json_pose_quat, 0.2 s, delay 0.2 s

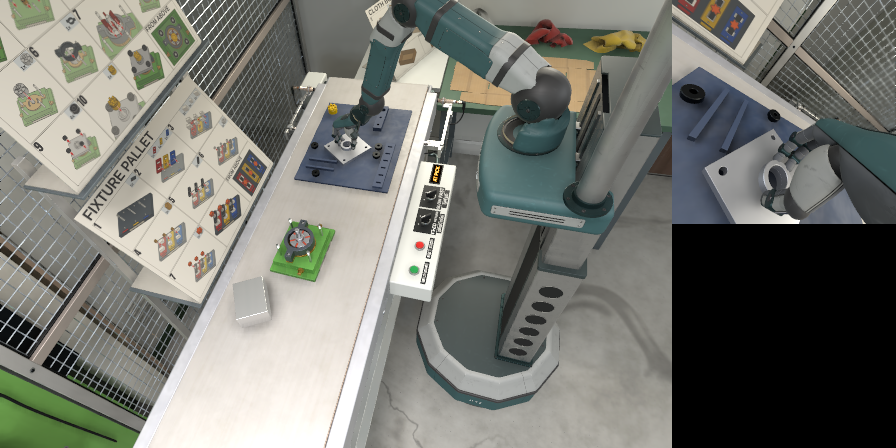R 594 -204 35, -1 -2 -100, 94 -35 0, 34, tips 15 20 124, 25 69 125, 5 70 125. Base. Camera 159 843 1077, 28 -54 -79, -94 -31 -12
{"arm": {"position": [0.594, -0.204, 0.035], "rotation": [0.006, 0.823, 0.569, -0.009], "gripper": 0.034, "thumb": [0.015, 0.020, 0.124], "index": [0.025, 0.069, 0.125], "middle": [0.005, 0.070, 0.125]}, "base": [0.000, 0.000, 0.000]}

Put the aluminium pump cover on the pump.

{"arm": {"position": [0.593, -0.209, 0.034], "rotation": [-0.004, 0.838, 0.545, 0.006], "gripper": 0.020, "thumb": [0.018, 0.055, 0.113], "index": [0.022, 0.051, 0.120], "middle": [0.005, 0.054, 0.120]}}
